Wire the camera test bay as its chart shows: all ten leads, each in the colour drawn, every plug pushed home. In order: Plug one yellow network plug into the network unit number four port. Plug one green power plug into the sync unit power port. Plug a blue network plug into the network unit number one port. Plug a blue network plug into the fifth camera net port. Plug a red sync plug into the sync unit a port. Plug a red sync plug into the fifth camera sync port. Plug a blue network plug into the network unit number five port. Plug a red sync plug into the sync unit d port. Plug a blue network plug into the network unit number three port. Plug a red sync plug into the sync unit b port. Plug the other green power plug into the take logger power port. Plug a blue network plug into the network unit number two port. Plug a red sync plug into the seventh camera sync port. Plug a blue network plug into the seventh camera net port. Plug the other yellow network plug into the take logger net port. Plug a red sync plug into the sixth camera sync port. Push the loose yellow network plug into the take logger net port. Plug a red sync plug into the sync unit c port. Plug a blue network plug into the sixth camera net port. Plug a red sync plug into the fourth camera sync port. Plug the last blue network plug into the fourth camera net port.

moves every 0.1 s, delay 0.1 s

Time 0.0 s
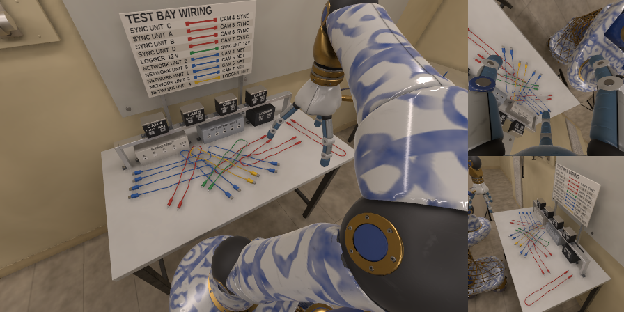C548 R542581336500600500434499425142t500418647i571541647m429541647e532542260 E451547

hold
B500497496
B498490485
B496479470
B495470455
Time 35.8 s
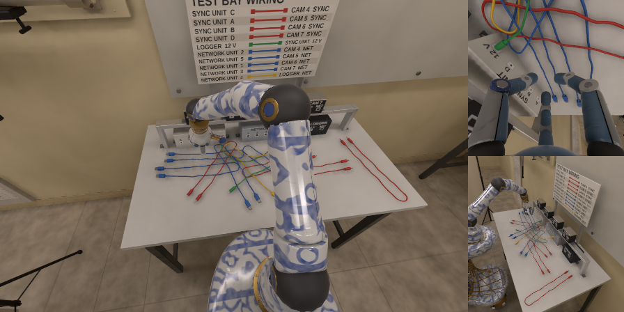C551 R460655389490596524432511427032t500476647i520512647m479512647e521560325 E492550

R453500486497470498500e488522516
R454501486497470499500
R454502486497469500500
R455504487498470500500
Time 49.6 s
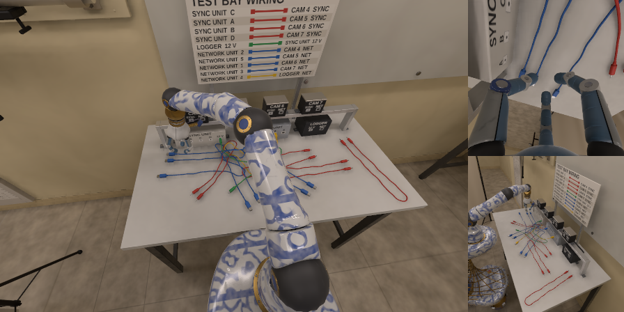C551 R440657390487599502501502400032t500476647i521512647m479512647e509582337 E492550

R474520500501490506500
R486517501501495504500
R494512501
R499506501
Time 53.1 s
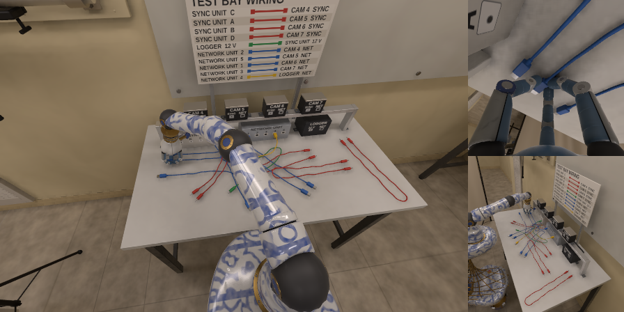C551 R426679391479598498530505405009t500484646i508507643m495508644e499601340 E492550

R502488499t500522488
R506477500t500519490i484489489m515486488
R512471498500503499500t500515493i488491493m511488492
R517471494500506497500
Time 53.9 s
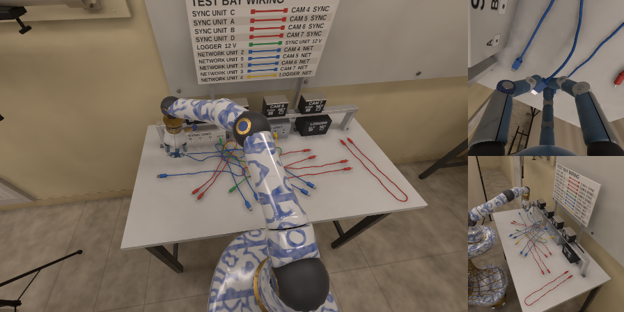C551 R439661386486599501513503401009t500483646i508507644m495508644e509585339 E492550

R548475489497524491500t500522488
R551475492497525492500i481487486
R551476496497526494500
R552477498497526496500
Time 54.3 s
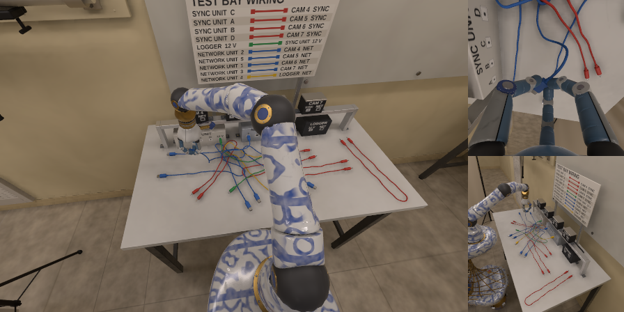C551 R462650382499600501474501403008t500483646i508507643m495508644e522566331 E492550

R553479501498526498500
R554479504500527500500
R554480508502527502500
R554481510504527504500
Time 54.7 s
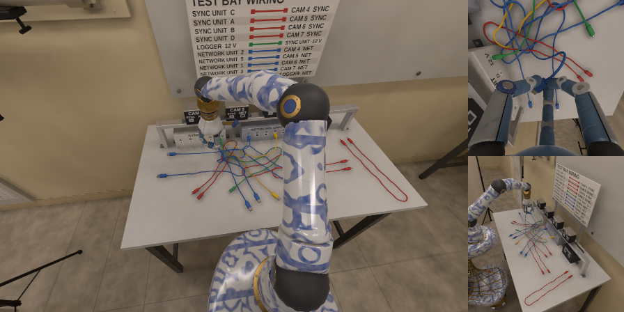C551 R484641383499600502440501420008t500483646i508507644m495508644e534556322 E492550

R554483513506527505500
R552484516508527505500
R548487520510525504500
R542491524510522503500
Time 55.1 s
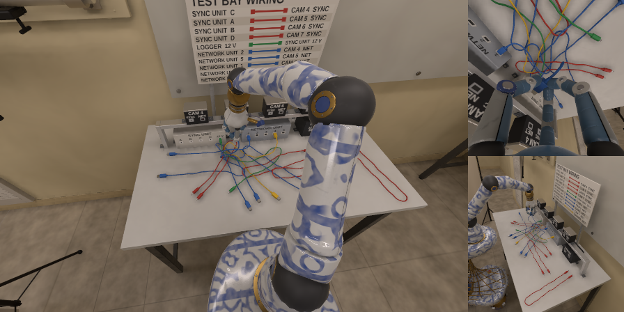C551 R505635390495599515414503449008t500483646i508507644m495508644e542548311 E492550

R531497527508517502500
R520503529506512501500t500520489i484488488m516486487
R509508527504507500500t500522488i482487486m518484485
R502509523
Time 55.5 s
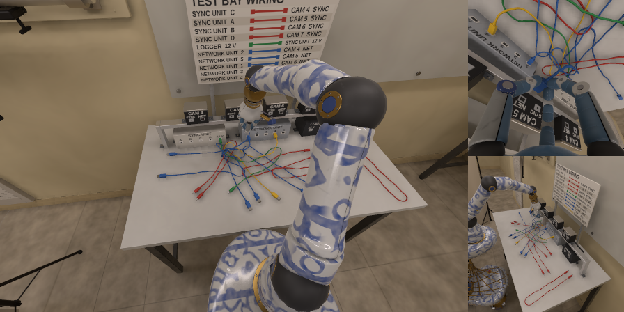C551 R515636401496597524406505466008t500483646i508507644m495508644e544550313 E492550

R499507516
R499505511
R499502505501500500500t500517492i488491492m512488491
Rt500516492m511488491
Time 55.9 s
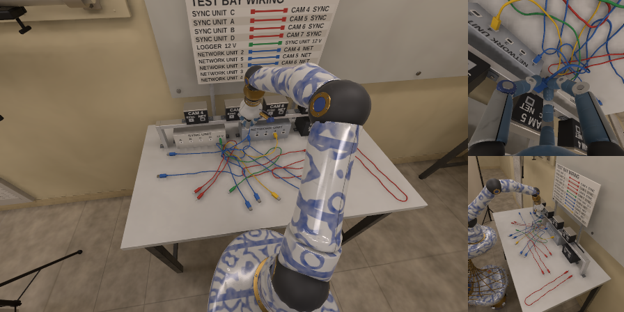C551 R515638406497597525406505467009t500483647i508507644m495508644e544553318 E492550

hold
Rt500517492
R500500500
hold
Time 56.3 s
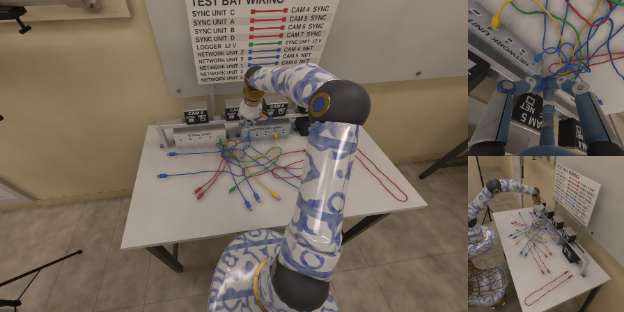C551 R515638406497597526406505467009t500483647i508507644m495508644e544553318 E492550

hold
hold
R496498503499501498500
R493497506498502497500
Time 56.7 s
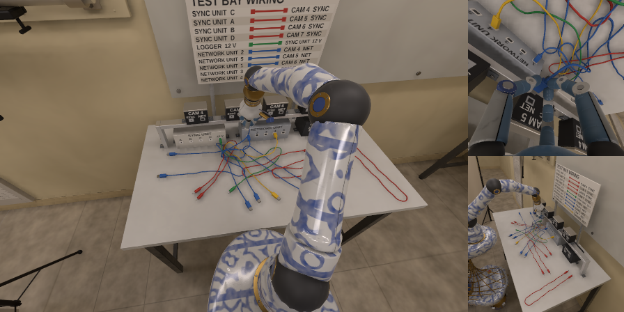C551 R514637407498597525406506467009t500483647i508507644m495508644e543554318 E492550

R491496508497502496500
R493496508497501496500
R494497507
R496500506499500499500
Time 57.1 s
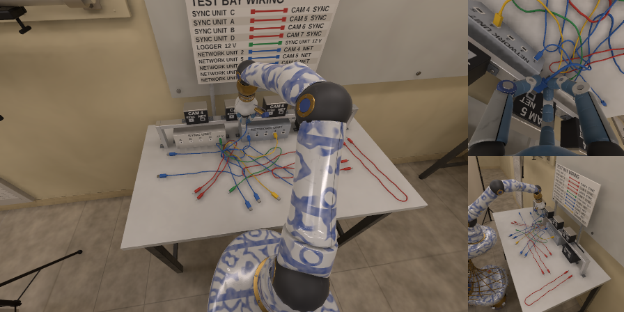C551 R511636409502598521405509469009t500483647i508507644m495508644e539556322 E492550

R498501506
R498502506
R498501505
R499500505501500500500
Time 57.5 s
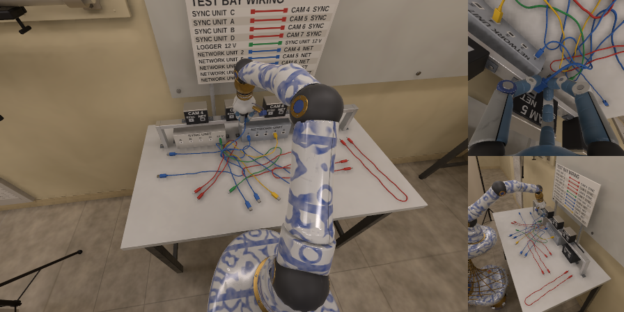C551 R510637412503598521405509469009t500483647i508507644m495508644e538559325 E492550

R499499504506500501500e505495495
R500499502511500501500
R500498500509500501500
Rt500519490i485489490m514487489
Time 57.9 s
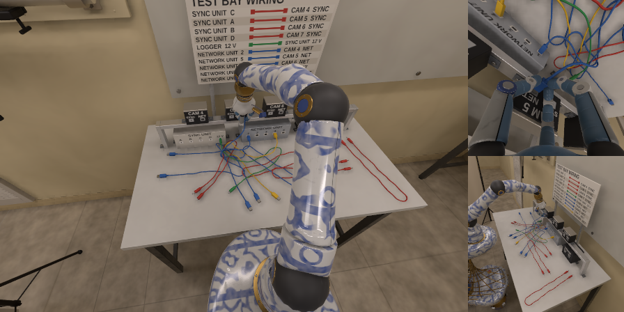C551 R510637413502595530405512470009t500483647i508507644m495508644e539557323 E492550

Rt500521488i483488487m517485486
Rt500523487i481487485m519484484
Rt500524486i480486484m520484483
R500499502t500525486i479486484m520483482
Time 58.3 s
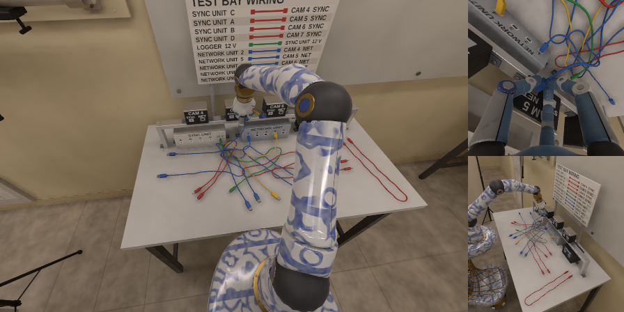C551 R510637413502595531405512470008t500483647i508507643m495508644e539556322 E492550

R499499504m520483482
R499499506
R499499506
R499499506
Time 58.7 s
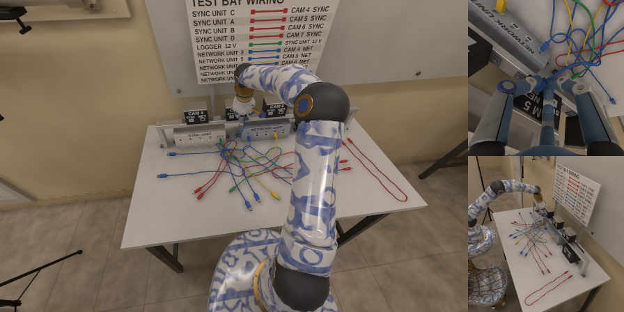C551 R510637415502595531405512470008t500484647i508507643m496508644e539557323 E492550

R498500507
R498500507
R498499507
R499500506
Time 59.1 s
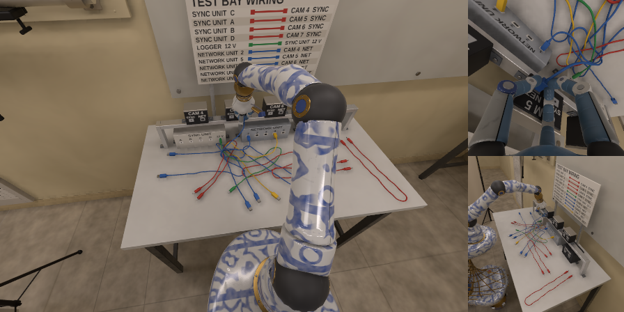C551 R510637416502595531405512470008t500484647i508507644m497508644e538558324 E492550

hold
hold
R500500501
R500500498
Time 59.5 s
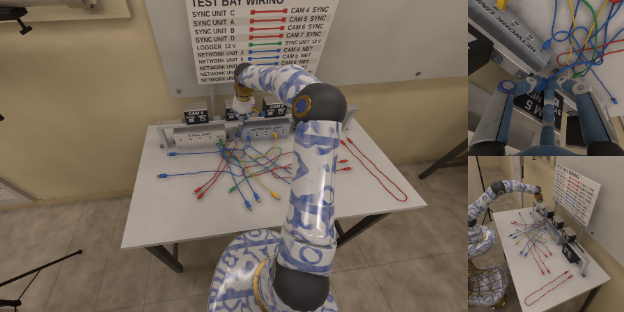C551 R510637416502595532405512470008t500484647i508507644m497508644e538558324 E492550

R500500497
hold
Rt500523487i481487486m517484485
Rt500525486i479486484m520483482
Rt500524486m520484482
R500499499t500518490i486490490m513488489
Rt500505496i500498498m499497498
R500499498t500496500i510503503m488503503
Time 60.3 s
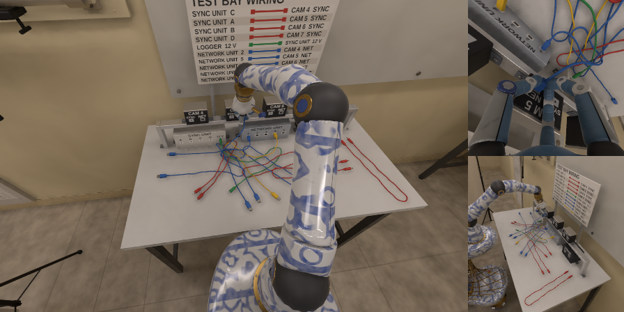C551 R510637415502595531405512470008t500483647i508507643m496508644e539557323 E492550

R501498495t500503499i503499502m496496501
R502490487t500510496i495495498m505492497
R502482479t500516493i486491492m515488491
R500479472500501501500t500510496i493495496m510492495
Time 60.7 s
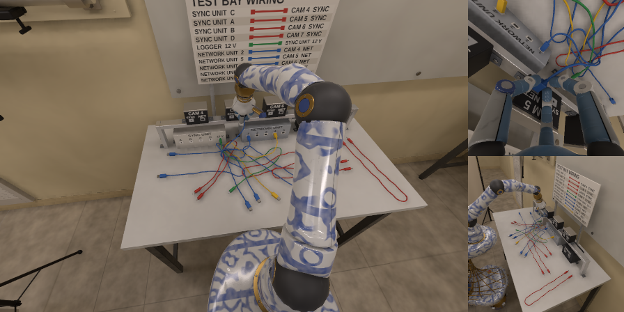C551 R510635412502595531405512470006t500487645i508505644m493506645e539553318 E492550

R494482472t500501500i498499499m504497498
R482491476500503503500t500502499i496499498m506497497
R469501480500506504500t500499503i502502504m499501503
R456512487501508505500
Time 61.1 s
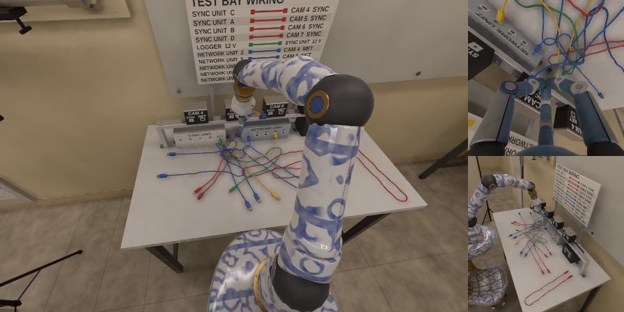C551 R505629401500595533404509473000t500490644i507503643m495503644e537547310 E492550

R447520492502509506500t500500502i500501503m501500502
R442525495503509507500t500504501i497499501m503498501
R445526496503509507500t500505500i496498500m503498500
R466516498502506504500t500505500i495498500
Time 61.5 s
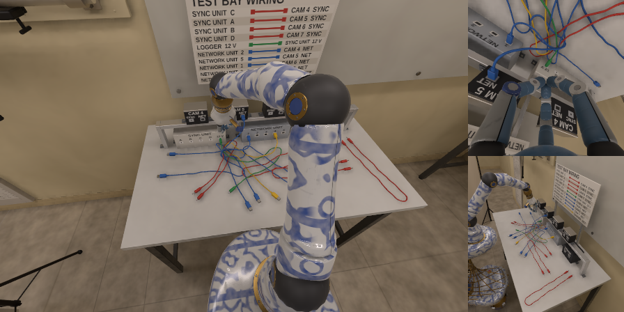C551 R486636399497594535401503485002t500490647i509505647m494504647e529548313 E492550

R488506499501502502500t500505498i494497497m507496497
Rt500505497i493496496m507496496
Rt500505497
hold
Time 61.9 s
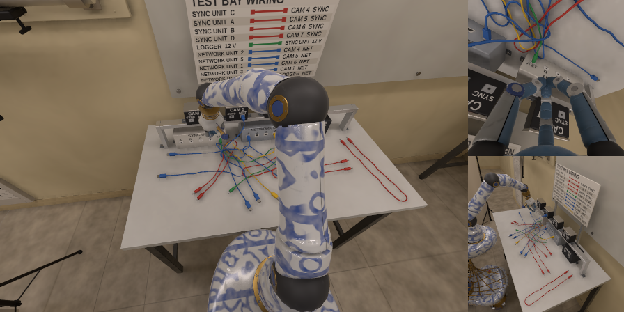C551 R477640398495593537401499490000t500492647i507504647m494504648e524550315 E492550

R492504499500503501500
R471515498501509505500
R451525497502514508500
R444530497503516509500i494497497
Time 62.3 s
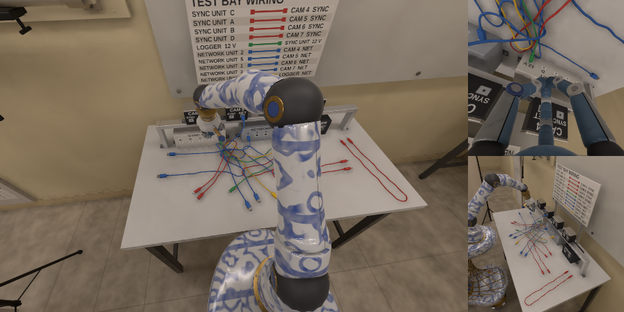C551 R470644398494592538400495498000t500492647i507504647m495503648e517553317 E492550

R445532496504516509500
R446535496504516509500
R449536497504515508500t500504498
R455534498504513507500i495497497
